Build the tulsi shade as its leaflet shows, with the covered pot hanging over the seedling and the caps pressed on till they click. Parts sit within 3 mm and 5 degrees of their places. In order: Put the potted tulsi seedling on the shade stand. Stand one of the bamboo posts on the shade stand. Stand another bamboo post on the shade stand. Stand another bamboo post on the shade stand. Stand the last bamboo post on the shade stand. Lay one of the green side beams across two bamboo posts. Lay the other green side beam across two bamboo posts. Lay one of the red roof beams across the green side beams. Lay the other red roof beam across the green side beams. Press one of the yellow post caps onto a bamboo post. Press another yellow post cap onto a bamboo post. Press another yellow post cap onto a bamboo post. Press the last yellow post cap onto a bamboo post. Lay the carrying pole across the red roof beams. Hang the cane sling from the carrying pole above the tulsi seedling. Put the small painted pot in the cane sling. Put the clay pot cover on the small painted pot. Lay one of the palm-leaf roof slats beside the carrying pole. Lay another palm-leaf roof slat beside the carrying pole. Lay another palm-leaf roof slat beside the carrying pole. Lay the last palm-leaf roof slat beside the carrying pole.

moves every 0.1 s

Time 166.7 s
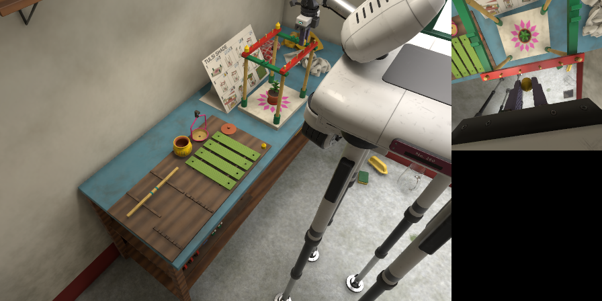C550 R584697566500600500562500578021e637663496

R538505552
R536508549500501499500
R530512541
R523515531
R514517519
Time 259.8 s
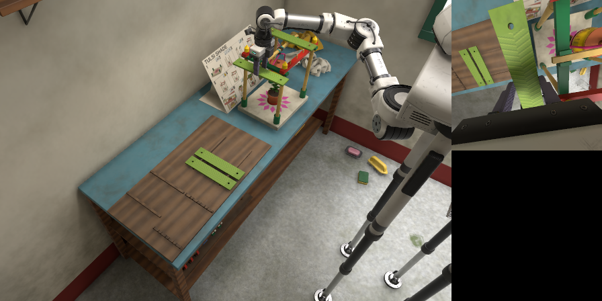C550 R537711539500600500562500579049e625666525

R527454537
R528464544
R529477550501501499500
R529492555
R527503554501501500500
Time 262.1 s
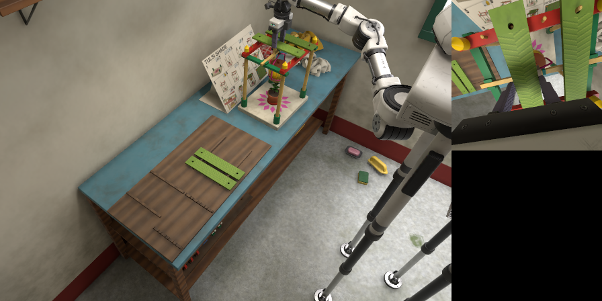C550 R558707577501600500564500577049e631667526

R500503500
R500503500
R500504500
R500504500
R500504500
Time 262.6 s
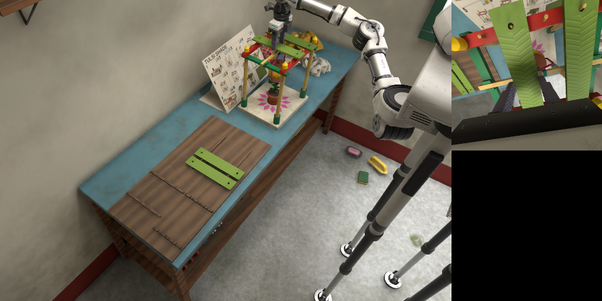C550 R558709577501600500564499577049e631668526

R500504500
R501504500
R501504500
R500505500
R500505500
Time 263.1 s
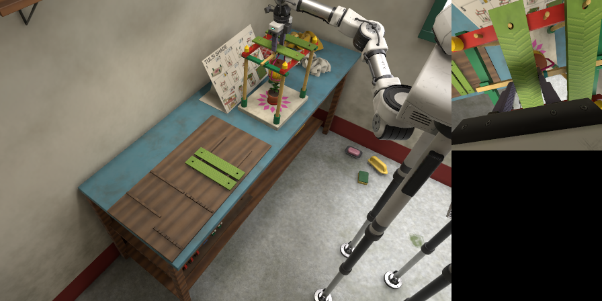C550 R558711577501600500564499577049e632669526

R500505500
hold
hold
hold
hold
R500501500500500499510
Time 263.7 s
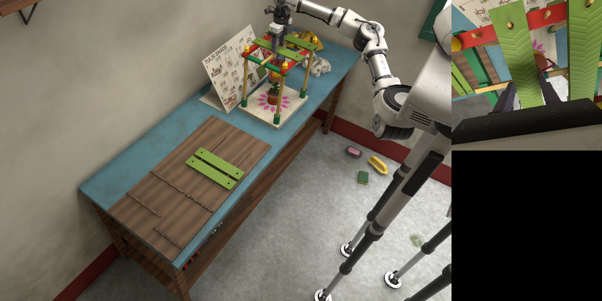C550 R558712577501600500564499577049e632669527

R500501500500500499508
hold
hold
R500498500500500500495
R499485498
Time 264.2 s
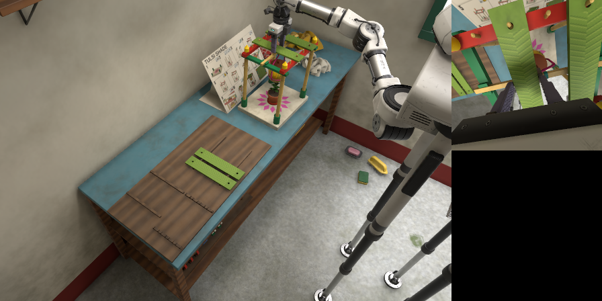C550 R558712577501600500564499577054e632669527

R496474493
R486478475
R476489457
R470499446500499500500
R469504442499498500500
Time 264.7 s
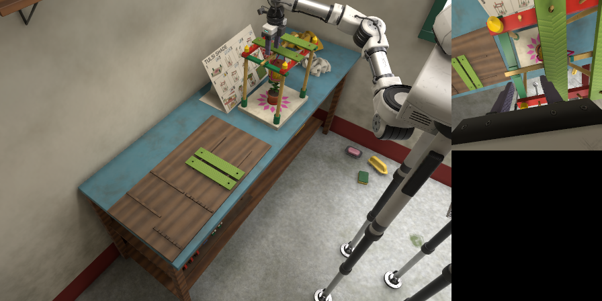C550 R549705561501600501564499577054e630664525

R468510442499498500500
R467515444
R467523447500499501500
R468530451
R469538456499499500500
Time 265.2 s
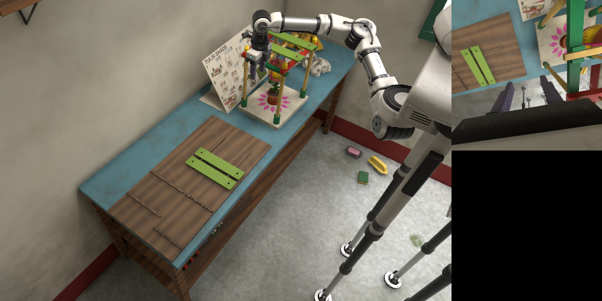C550 R531716530501600501562499578054e623665524

R470543460499499500500
R471547462
R472548464
R472549465
R472549464e469527495
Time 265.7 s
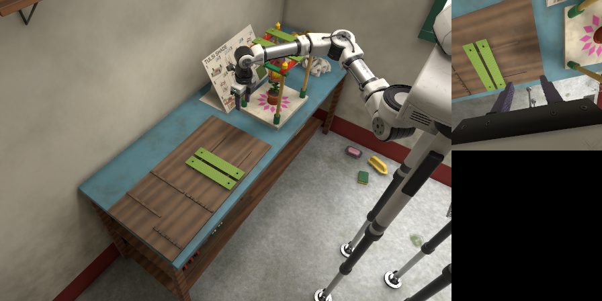C550 R516741511501600501561499579054e607676523

R472548464500499501500
R472548465
R472548465
R472549465
R472548465
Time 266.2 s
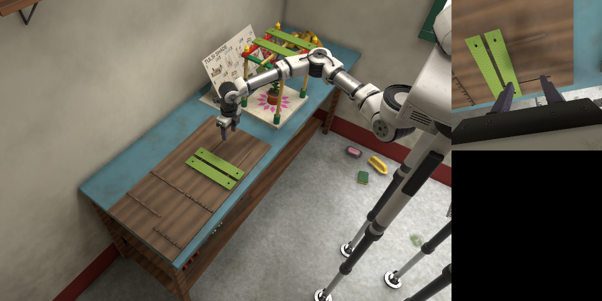C550 R501767492501600501561499580054e589690517

R473547466500499500500
R476543470
R480538476
R488529486
R495522494
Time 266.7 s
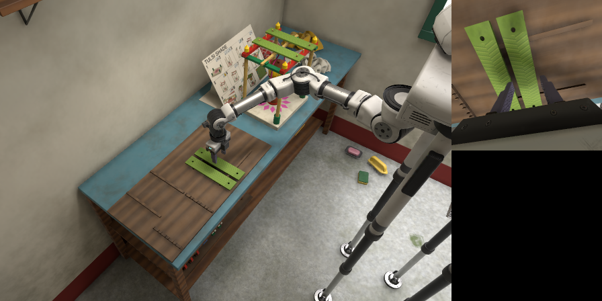C550 R492787480501600501560499580054e575702506

R498512498
R499505499
R500501500
hold
hold
hold
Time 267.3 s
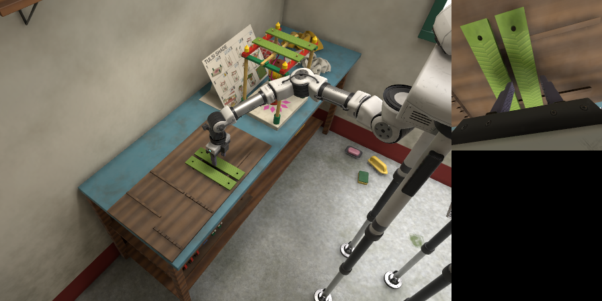C550 R491789479501600501560499580054e574704505

R500507500
R500513501
R500515500
R500512500
R500507500
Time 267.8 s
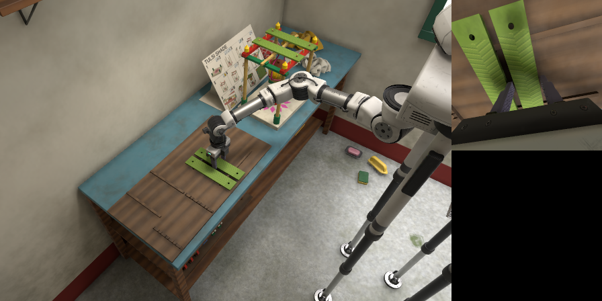C550 R492795480501600501560499580054e574707504

hold
hold
R500500500500500501484
hold
hold
hold
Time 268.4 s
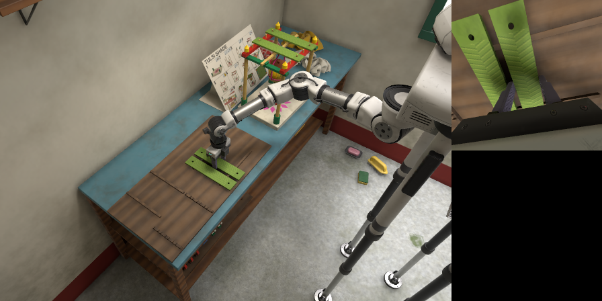C550 R491795480500600501560499580049e574707504

hold
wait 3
R500486501
R502471503
R509459514
R517456524
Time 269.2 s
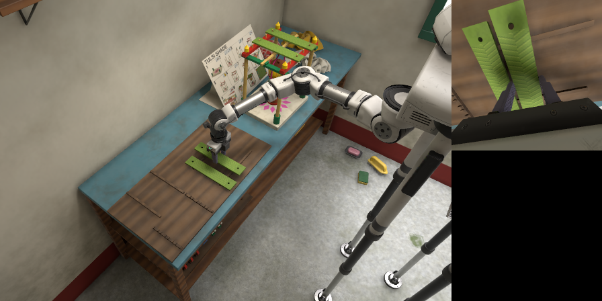C550 R493785482499600501560499580049e577702508

R522454533
R524453536
R526453538500501499500
R526453537
R526454537
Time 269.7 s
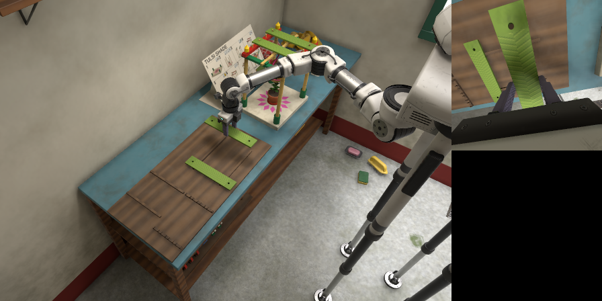C550 R505761500500600501561500579049e593687519

R525454538
R525454538
R525453538e530481508
R525453538
R525454538
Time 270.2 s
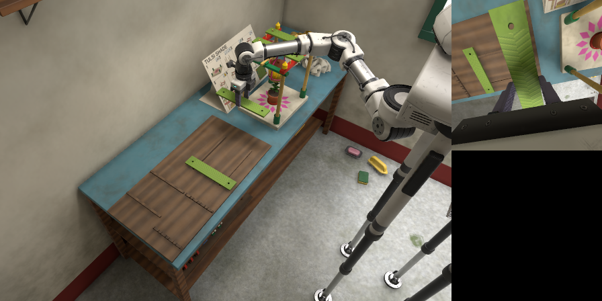C550 R518736520500600500561500579049e610676524

R525454537500501500500
R525454537
R525453538
R525454538500500499500
R526456539
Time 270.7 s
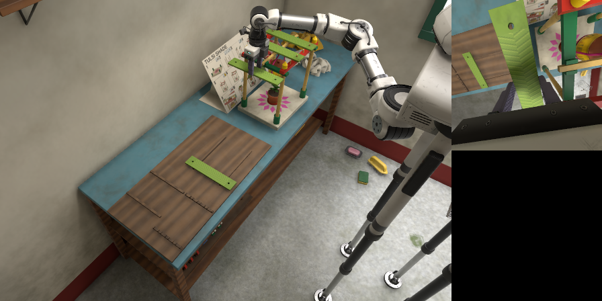C550 R532711540500600500561500579049e621665524

R527459540500501499500
R531468544
R535480548
R538493551501501500500
R539502551
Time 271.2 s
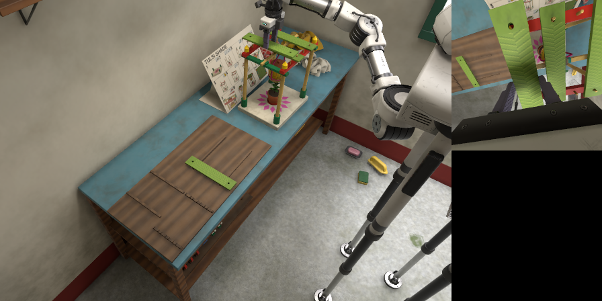C550 R546697561500600500562500578049e627661523

R538506549500501500500
R536506546500501500500
R530508539
R522511529501501500500
R512515516
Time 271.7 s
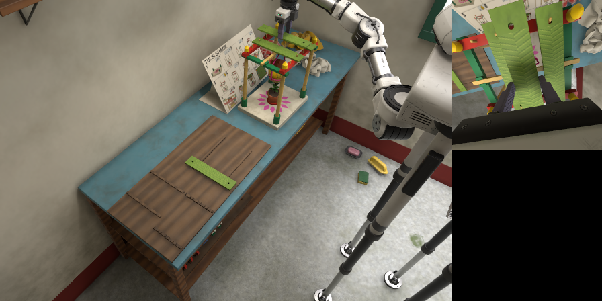C550 R565701585500600499564501577049e629665525

R505516507
R501511502
R499505500
hold
R500500500
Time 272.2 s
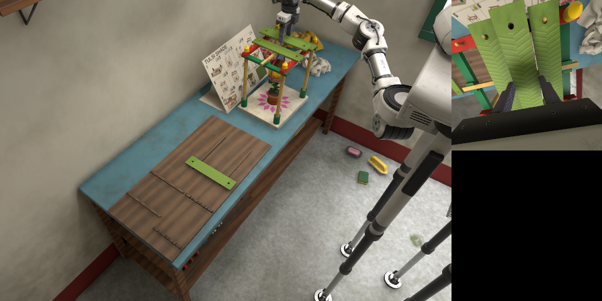C550 R566706587500600500564500577049e631667526

hold
hold
hold
R500501500
R500502500
R500503499
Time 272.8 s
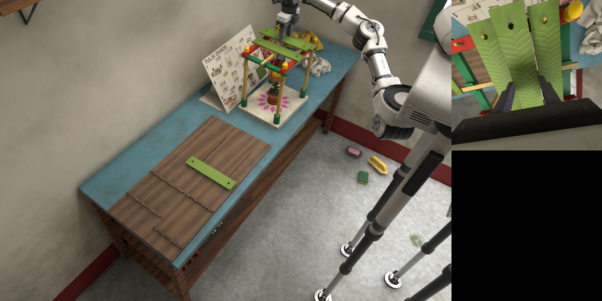C550 R566707587500600500564500577049e631667526

R500503499
R500503500
R500503500
R500503500
R501503500
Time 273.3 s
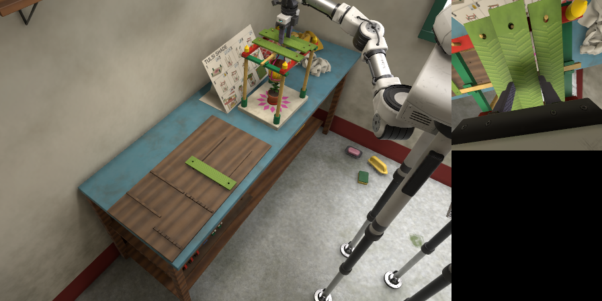C550 R566708587500600500564500577049e632668526

R501504500
R500504500
R499504500
R499504500
R500504500
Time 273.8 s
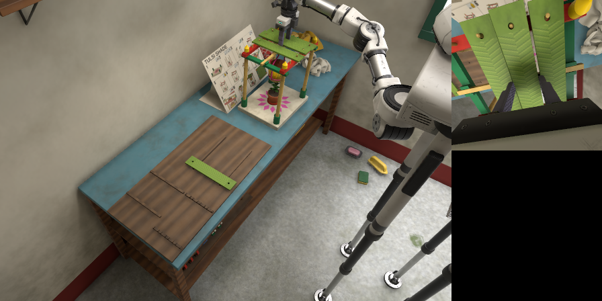C550 R566710587500600500564500577049e632669527

R501504500
R500503500
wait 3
R500500500500500500510
R500500500500500500508
hold
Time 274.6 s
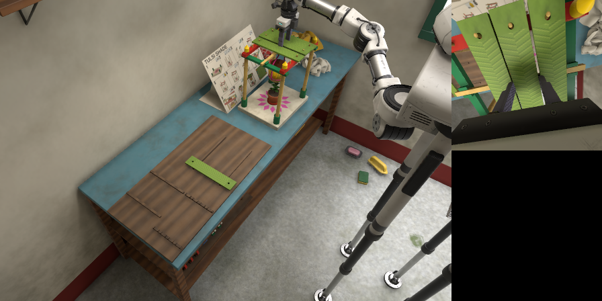C550 R566712587500600500564500577049e633670527

hold
hold
hold
R500498500500500500497
R499486498
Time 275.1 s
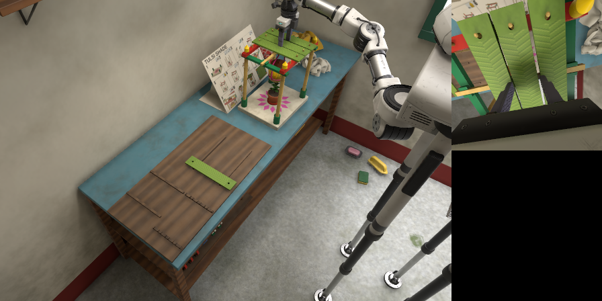C550 R567711587500600500564500577054e632670527

R496475493
R485477477
R474487460
R467496449500499500500
R465500445
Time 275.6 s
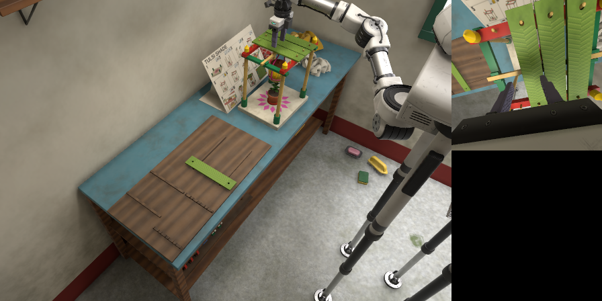C550 R555703570500600501563499578054e632664525

R465504444499499500500
R465508445
R465514447499499500500
R465521448
R466528452
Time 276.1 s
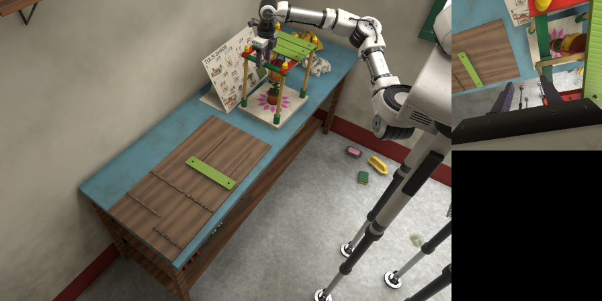C550 R537710541500600500562500578054e627664524

R467533454500499500500
R469538457
R469540458
R470541460
R470541460
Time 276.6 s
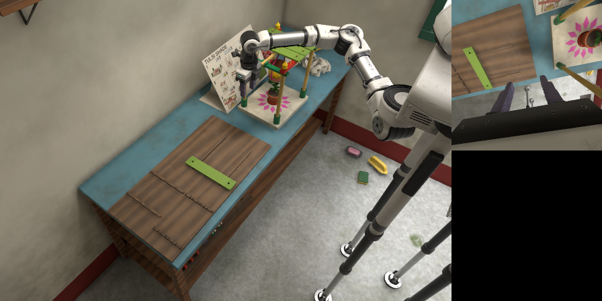C550 R521730519501600501562499579054e613671524

R470541460
R470541459
R470541459500499500500
R470541459
R470541460
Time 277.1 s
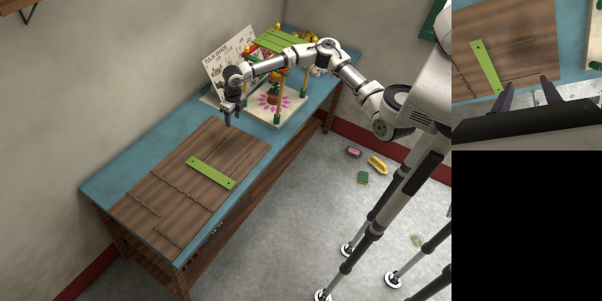C550 R505752498501600501561499579054e594681519

R470541460
R469541459e465528479
R469541460
R470541460500499501500
R471540461
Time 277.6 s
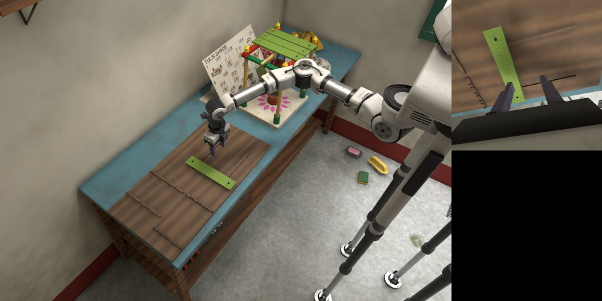C550 R491772479501600501560499580054e575695506

R474537466
R479533473
R487526484
R495520493
R498512499
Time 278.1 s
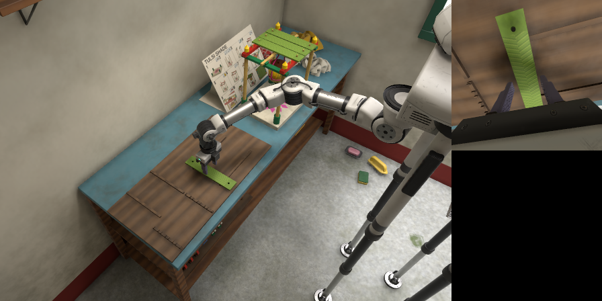C550 R482789466501600501560499580054e565705494

R499505500
R500501500
hold
hold
R500507500
R500513500
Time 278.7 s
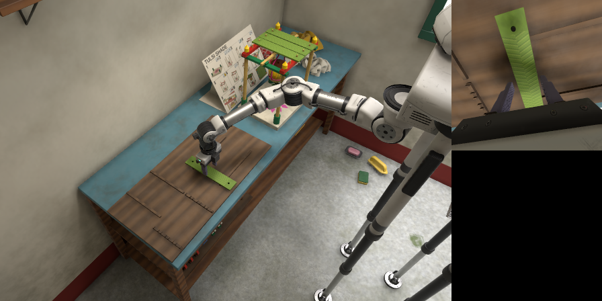C550 R482790467500600501560499580054e565706494

R500515500
R500512501
R500507500
hold
hold
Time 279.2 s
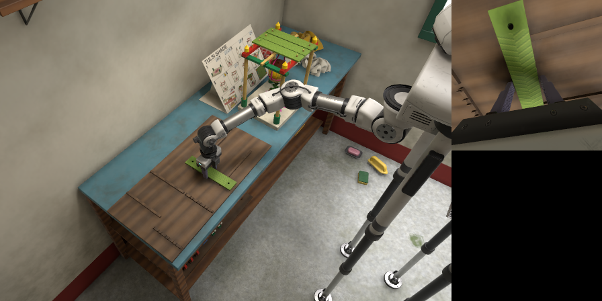C550 R482795467500600501560499580054e564709493

R500500500500500500484
hold
hold
hold
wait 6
R501486501
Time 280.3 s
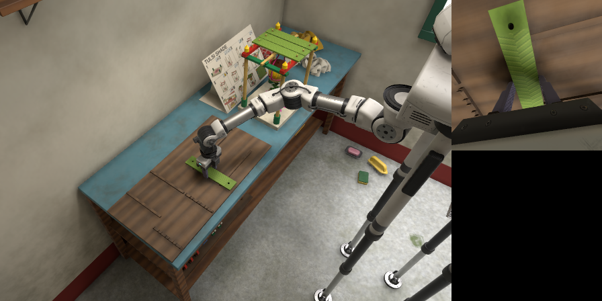C550 R482795467500600501560499580049e564709493

R503470505
R510459517
R518456528
R524455537
R527455540
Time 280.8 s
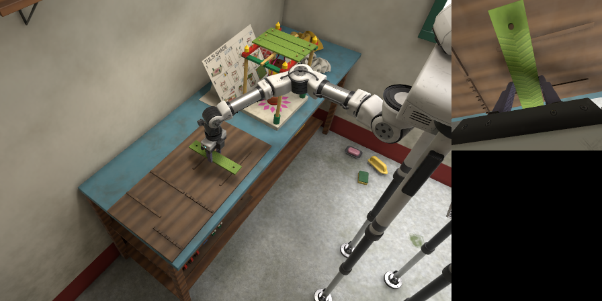C550 R488776477500600501560499580049e573697504

R527456542
R528456542
R527456542
R527456542500501499500
R527457542
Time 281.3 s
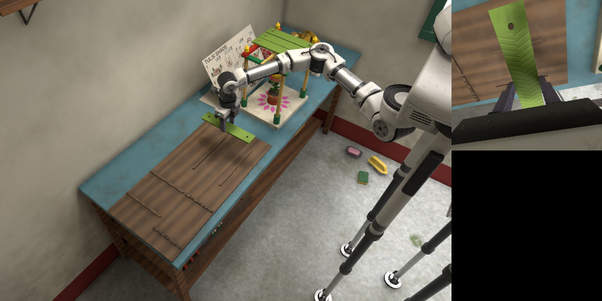C550 R501755496500600501560499580049e591683517

R527457542
R527457542
R527456542
R527456542
R527456541500501500500
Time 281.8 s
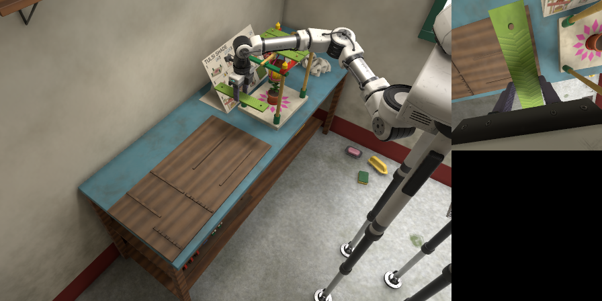C550 R515732519500600501561499579049e608672523

R527457541
R527457542
R527457542
R526456542
R527457542
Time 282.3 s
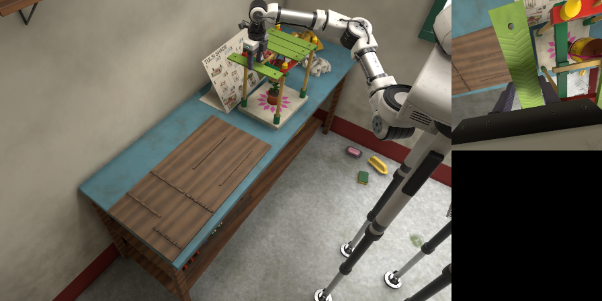C550 R531706543500600500561500579049e618663523

R528460542
R531475542500501499500
R532494540500502499500
R528513532501502500500
R520523522501502500500
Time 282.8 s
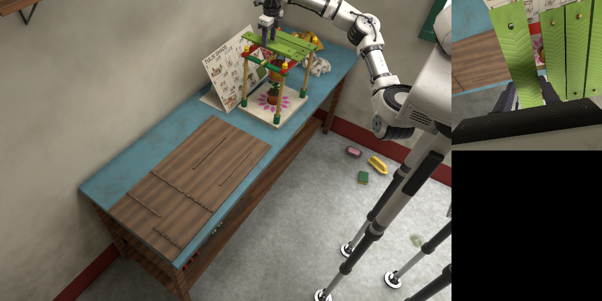C550 R546697563500600500563500578049e625661523

R511524511
R504520504
R501512501
R501506501
hold
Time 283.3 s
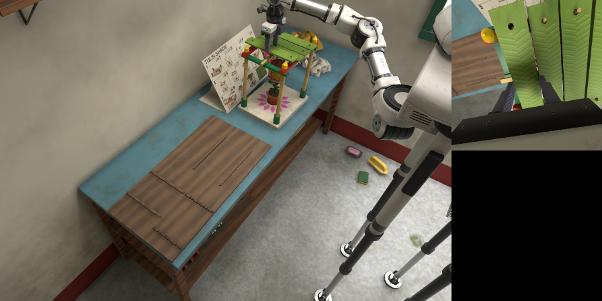C550 R549706566501600500564499577049e628664525

hold
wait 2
R500501500
R499502500
R499503500
R500503500
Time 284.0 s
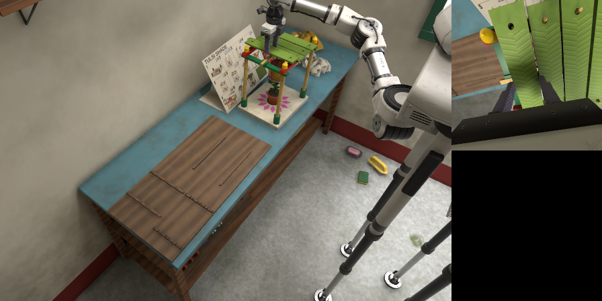C550 R549707566501600500564499577049e628665525

R500504500
R500504500
R500504500
R500503500
R500503500
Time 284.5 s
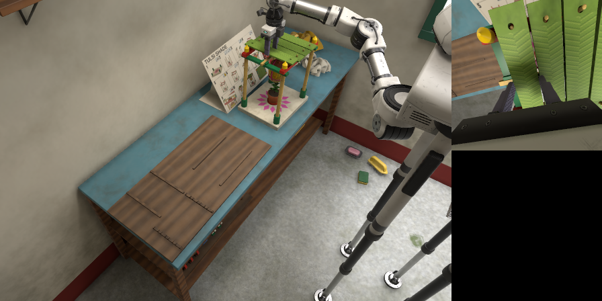C550 R549709566501600500564499577049e629666525

R500504500
R500504500
R500504500
R500504500
hold
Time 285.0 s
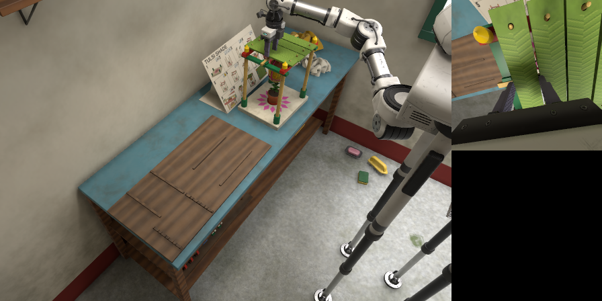C550 R549711566501600500564499577049e629667526

R500501500
hold
hold
R500500499500500500510
R500500499500500500508
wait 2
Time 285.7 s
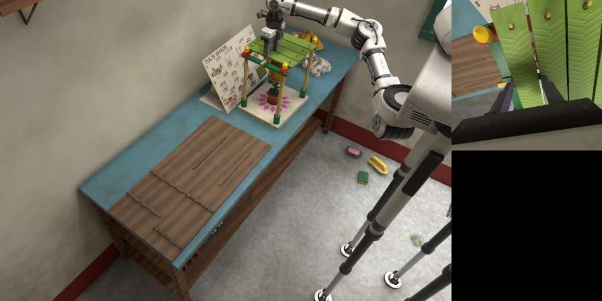C550 R549711566501600500564499577057e629667526

R501493500
R502481498
R508473490500500500523
R518472479
R526476470
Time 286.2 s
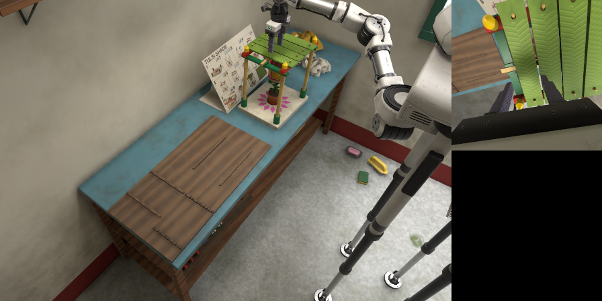C550 R554701560500600501564499577057e633662524

R531481464
R533485462
R533486461e540491490
R531486463
R528487467
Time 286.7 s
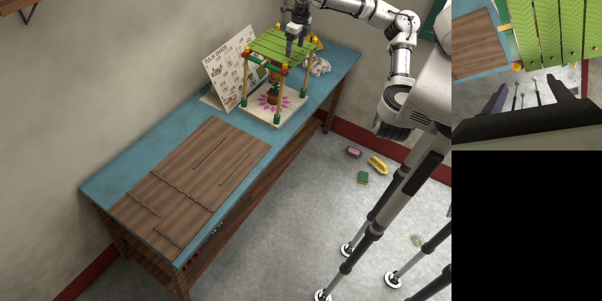C550 R571693542500600501564499577080e655655519

R523490473
R516493481e516500495
R510496488e508508501
R505498495e502511505
Re500508504
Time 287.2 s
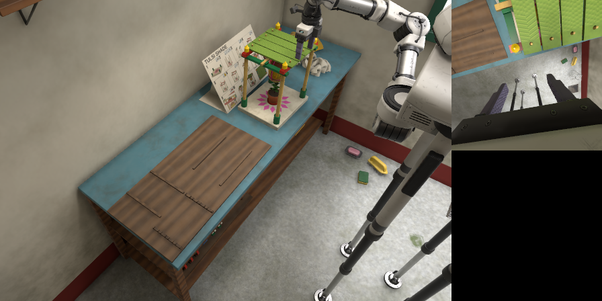C550 R577690534500600501564499577080e663656517

R500500499
hold
hold
hold
hold
